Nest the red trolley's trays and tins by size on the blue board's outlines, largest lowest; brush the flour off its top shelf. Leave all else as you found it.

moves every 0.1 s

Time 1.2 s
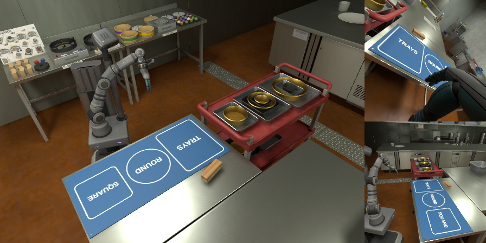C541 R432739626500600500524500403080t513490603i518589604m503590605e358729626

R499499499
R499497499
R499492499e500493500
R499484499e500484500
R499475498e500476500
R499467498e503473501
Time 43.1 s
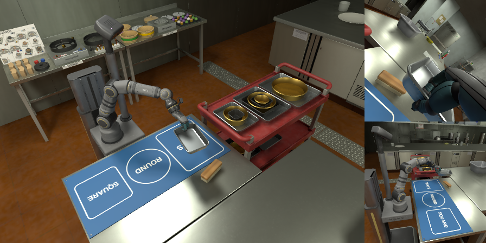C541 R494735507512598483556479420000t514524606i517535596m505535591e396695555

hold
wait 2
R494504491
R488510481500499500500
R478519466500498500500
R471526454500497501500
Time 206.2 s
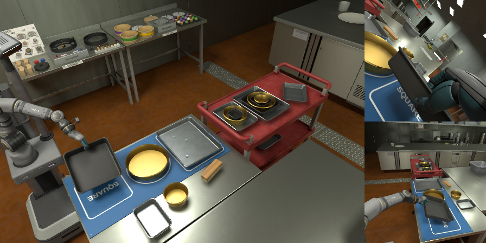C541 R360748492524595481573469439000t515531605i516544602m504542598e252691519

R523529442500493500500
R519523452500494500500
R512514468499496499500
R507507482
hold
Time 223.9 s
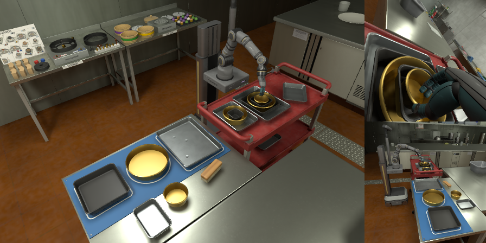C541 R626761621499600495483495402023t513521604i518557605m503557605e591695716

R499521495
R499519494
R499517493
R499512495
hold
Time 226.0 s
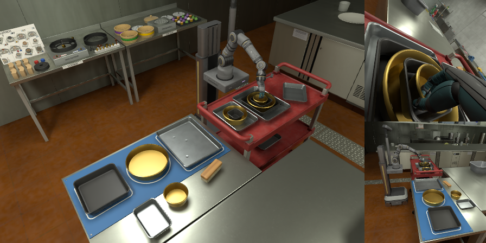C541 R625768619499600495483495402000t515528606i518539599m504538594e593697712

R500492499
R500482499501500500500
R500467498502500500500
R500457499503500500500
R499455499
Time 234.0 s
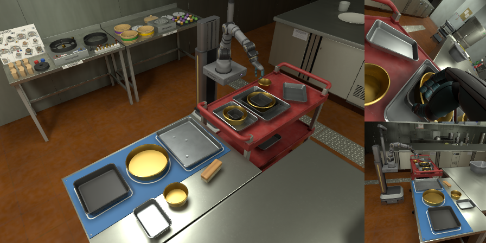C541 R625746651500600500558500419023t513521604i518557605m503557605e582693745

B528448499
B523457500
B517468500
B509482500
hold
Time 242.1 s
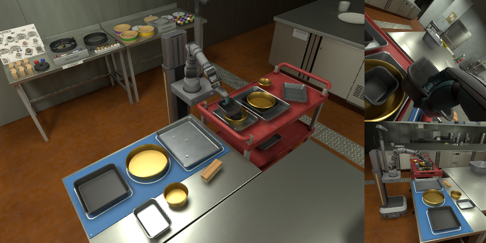C541 R552743569507599491558488419000t513529606i518538597m504539595e510696669

B503420500
B503420501
B504422500
B504425500
B503428500
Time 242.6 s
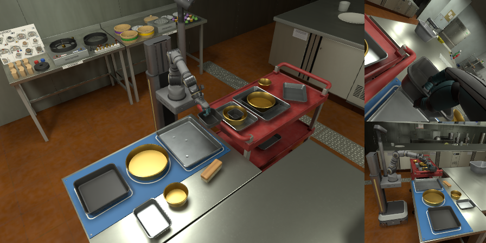C541 R522743544507599491558488419000t513529606i518538597m504539595e479696645

B502431501
B502435501
B503441500
B503446500
B502452500
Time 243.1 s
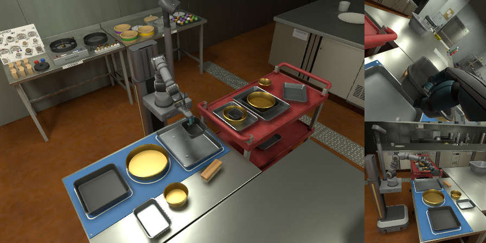C541 R499743526507599491558488419000t513529606i518538597m504539595e455696626

B501458500
B501465500
B501471500
B501479500
B501486500
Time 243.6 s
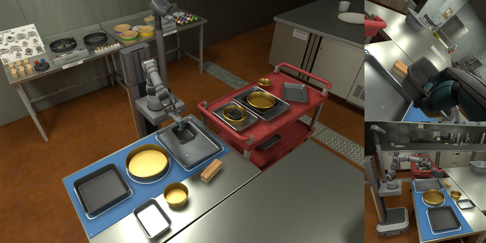C541 R486743517508599491558488419000t513529606i518538598m504539595e441696615

hold
hold
hold
hold
hold
R489505497
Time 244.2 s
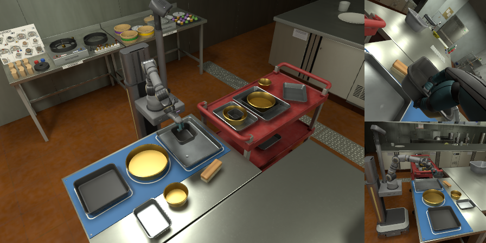C541 R486743516507599491558488419000t513529606i518538597m504539595e440696614

R476511495
R458520491501499500500
R443527488501499499500
R434532486502498499500
R429534485
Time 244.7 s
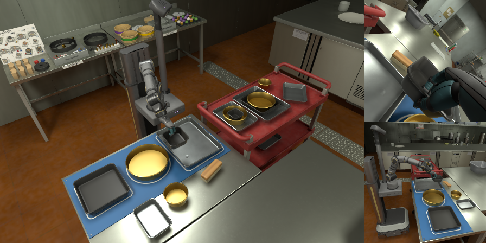C541 R472750514508599492559489420000t513529606i518538597m504539595e436697613

R428535485502498499500
R427535485
R427535485501498499500
R429534486501498500500
R437531487501498500500
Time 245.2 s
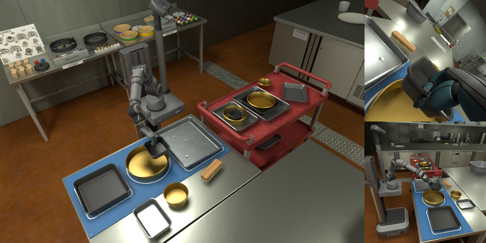C541 R445763509509599494560490421000t513529606i518538598m504539595e425702607

R449525490
R466516493
hold
R493503499
hold
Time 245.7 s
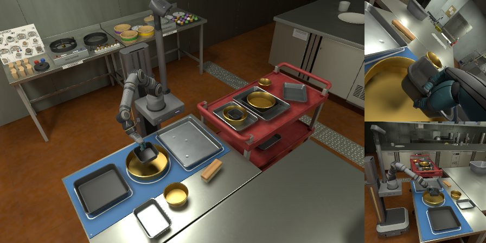C541 R431769507509599495561490422000t513529606i518538598m504539595e419706603

hold
hold
R501507500499500501500
R501515500498500502500
R501523500
R500528500498500502500
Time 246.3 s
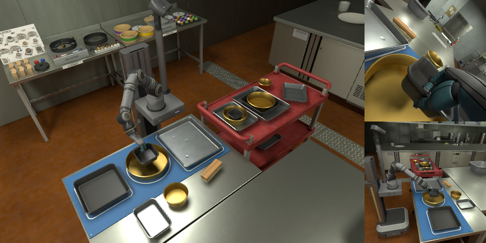C541 R431773507508599494561490422000t513529606i518538598m504539595e419706603

R500531500
R500532500
R501528500502500502500
R501523499504500503500
R502517499507500506500
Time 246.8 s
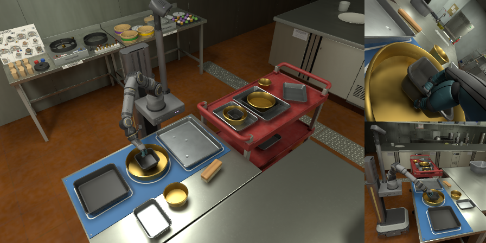C541 R431784507506600494562492422000t513529606i518538598m504539595e418709600

R502513498508500507500
hold
R501506499505500504500
hold
Ri498490494
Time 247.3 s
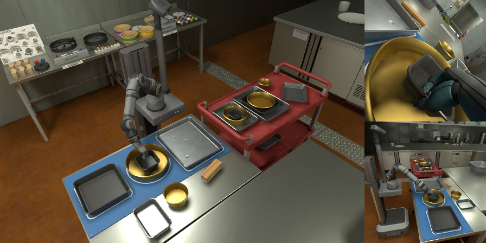C541 R431786507501600500562500421000t513529606i518539598m504539595e420711598

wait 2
Rt501522492i498492495m501492495
R501502500t500508498i499497498m500497498
Rt500499500i499500500m500501500
R501499500t500499500i500501500
R500490500t500499499i500502500m501502500
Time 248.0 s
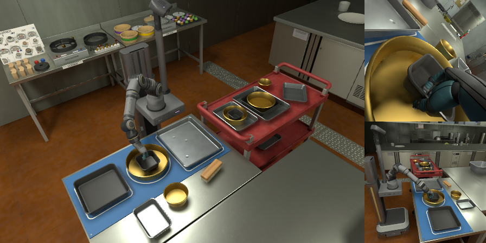C541 R432787507500600501562501422001t514527606i518541599m504541595e421711597

R500480500t500499499i501502500
R499468500t500493499i501509503m499509504
R499458501t499491499i500516505m499512507
R499446502499501500500t499492499i500516506m499511507
R498436503499502500500t499498500i499511504m500508506
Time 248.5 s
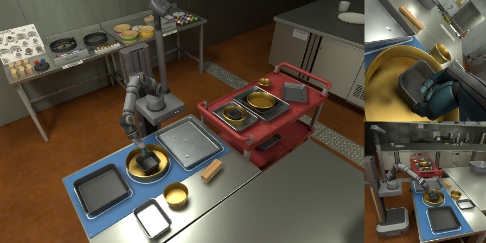C541 R431776507500600502562502421021t513519605i519555603m503552601e422708600

R497427504499503499500t500501500i499504502m500505504
R496425505499503499500i499500501
R496432505499503499500t500502500i499498500m500502501
R497444504
R499463502
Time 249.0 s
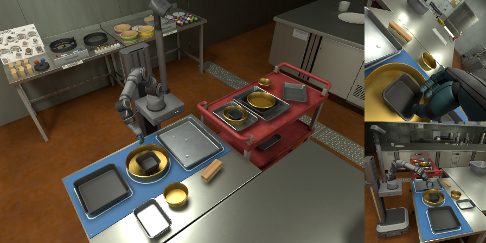C541 R430750509500600500559500419024t513521605i518558605m503557605e425703605

R500480501500501500500
R500492500
hold
hold
hold
hold
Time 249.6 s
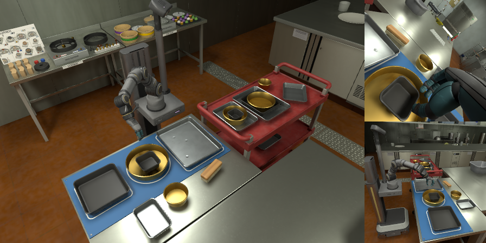C541 R430745509500600500558500419024t513521605i517558605m503557605e425703605

B500503500
B500509500
B499517500
B498524500
B498531500
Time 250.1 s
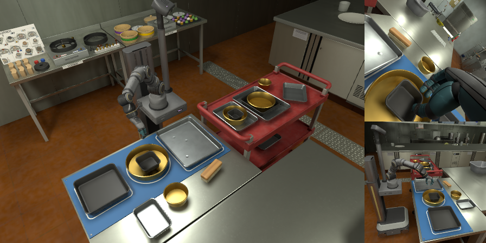C541 R434745512501600500558500419024t513521605i517558605m503557605e430703609

B498537500
B498543500
B497549500
B496555499
B496560499
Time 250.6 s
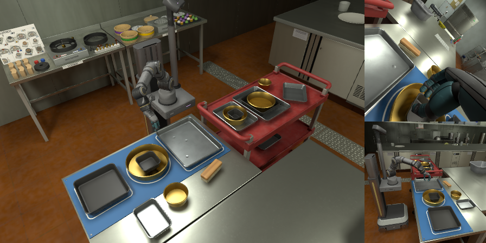C541 R453745528501600500558500419024t513521605i517558605m503557605e447703623

B496565499
B496569500
B496573500
B496575500
B496577500
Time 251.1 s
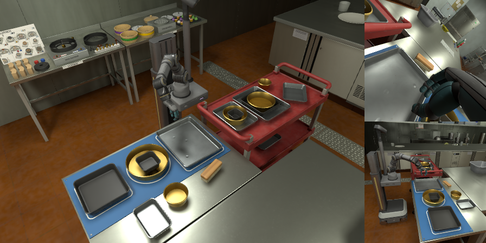C541 R480745550500600500558500419024t513521605i517558605m503557605e473703644

B495579500
B495580499
B495581499
B495580499
B495579500
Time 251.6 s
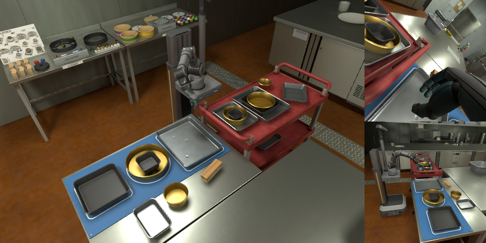C541 R511745576500600500558500419024t513521605i517558605m503557605e504703669

B495577500
B496575500
B496572499
B496569499
B496565500
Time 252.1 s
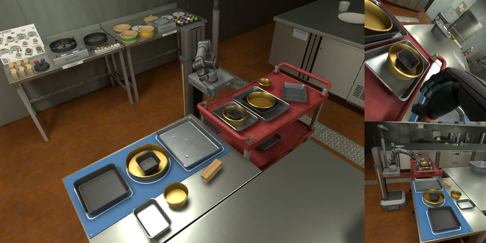C541 R539745598500600500558500418024t513521605i517558605m503557605e532703693

B496560500
B497555500
B497550500
B498544500
B498537500
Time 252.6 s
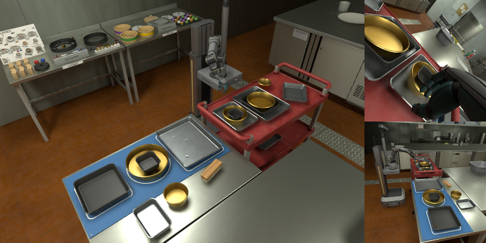C541 R559745614500600500558500418024t513521605i517558605m503557605e553703709

B498530499
B498524500
B499517500
B500510500
hold
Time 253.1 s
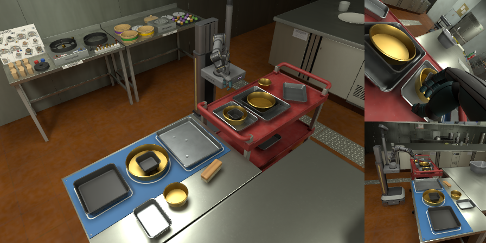C541 R566745620500600500558500418024t513521605i517558605m503557605e562703716

hold
hold
hold
hold
R512502503500504500500
R525505506499508500500
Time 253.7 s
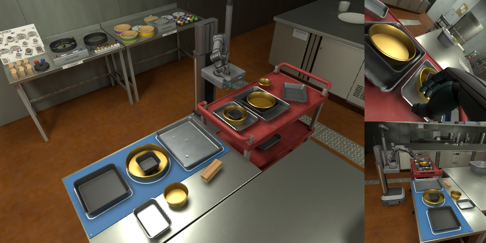C541 R566745620501600500557500418024t513521605i517558605m503557605e562703717

R545509511499514500500
R560512515499518500500
R571514518498522500500
R576515520498523499500
R578516520498524499500
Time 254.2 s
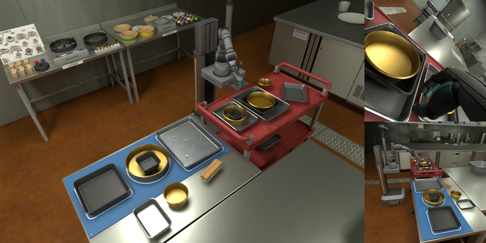C541 R589750625500600498535498406024t513521605i517558605m503557605e572696726

R578516520498524499500
R578516519498524499500
R576514519497523499500
R567513517497521499500
R555510514498517499500
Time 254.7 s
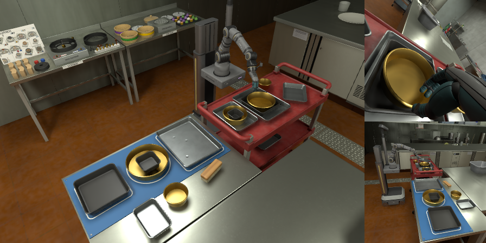C541 R617756631500600496507496400024t513521605i517558605m503557605e582695730

R536506509499512499500
R520503504
hold
hold
hold
hold
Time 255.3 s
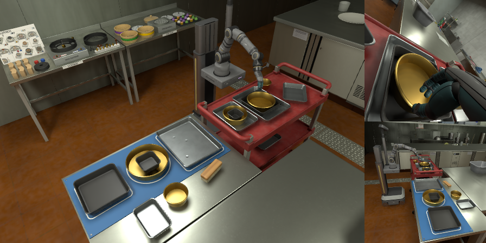C541 R624757633500600495498495400024t513521605i517558605m503557605e587696729

R501507499
R502515498499500501500
R502522497
R501525497
R500524496500500500500
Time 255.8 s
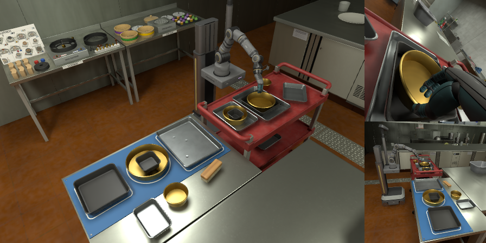C541 R625763632499600495499495400024t513521605i517558605m503557605e588697728

R499522495
R500520494
R500518493
R500512495
hold
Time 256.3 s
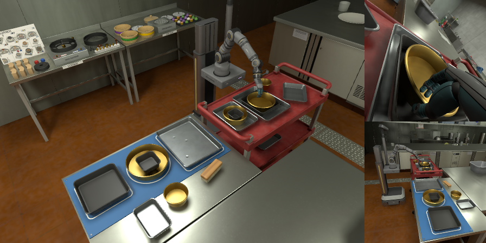C541 R625770630500600495499495400024t513521605i517558605m503557605e589698725

hold
hold
hold
Rt501515499i501491500m500489500
Ri500482494m501484492
Ri500482494m501484492
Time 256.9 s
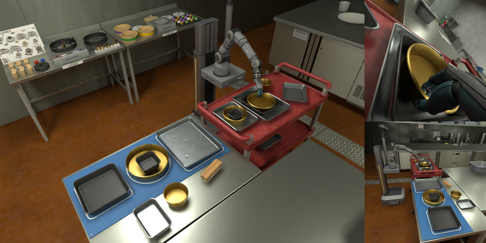C541 R624770630500600495499495400002t513532604i518546603m504546602e590698725

Rt501510498i499484492m501485490
Rt501511497i498485490m501486489
Rt502516495i498485490m501486489
Rt502522491m501487488
Rt502527489m501488488
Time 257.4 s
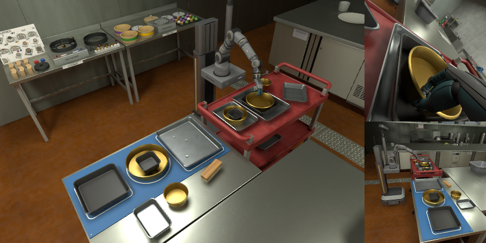C541 R624770630500600495499495400000t513528606i517538598m504538596e589698725

Rt502531487m500488488
Rt502533485
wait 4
R499500499
hold
hold
R499492499499500500500
R499484499498500500500
R500472499497500500500
R500462500497500500500
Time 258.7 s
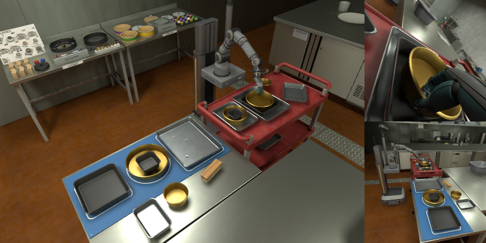C541 R624767630500600494499494400000t513528606i517538598m504538596e589698726

R500453500497500500500
R500446500496500500500
R500443500
R500443500497500500500
R500451500
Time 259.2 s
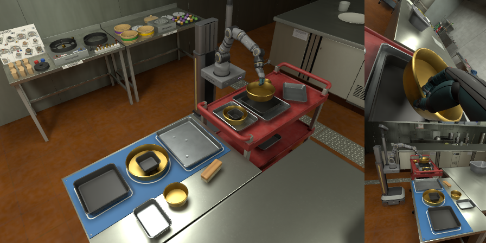C541 R624747630500600490499490401000t514528606i517538599m504538595e587696730

R500461500498500500500
R500475500
R500486500
hold
hold
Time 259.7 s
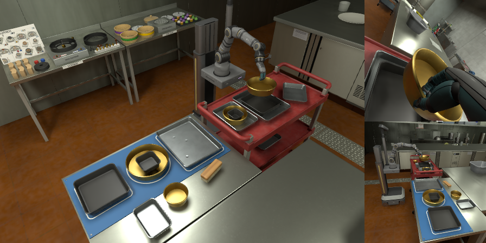C541 R624739630500599489499489401000t514528606i517538599m504538595e586695731

hold
hold
B500498500
B500491500
B500481500
B500469501
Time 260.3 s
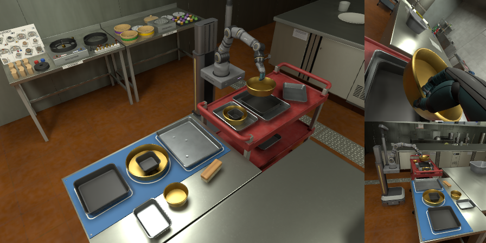C541 R622739628499599489499489401000t514528606i517538599m504538595e583695729

B499459501
B499450501
B499443501
B499436502
B499431502
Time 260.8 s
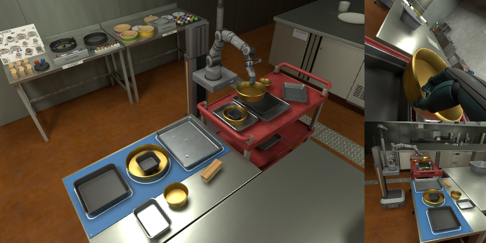C541 R602739614500599489499489401000t514528606i517538599m504538595e563695715

B499427502
B499425501
B499425501
B499426502
B499429502
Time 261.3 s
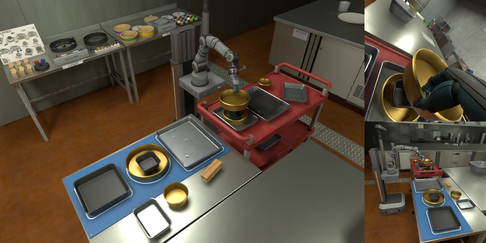C541 R573739593500599489500489401000t514528606i517538599m504538595e533695694

B499434502
B499440501
B500448501
B500456501
B500466501
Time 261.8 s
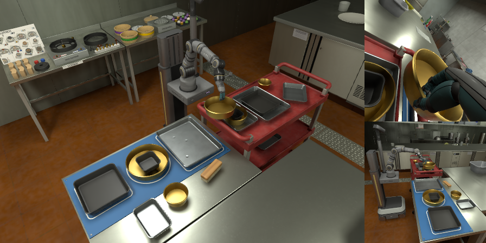C541 R550739577500599489500489401000t514528606i517538599m504538595e510695677

B499477501
B499488500
hold
hold
hold
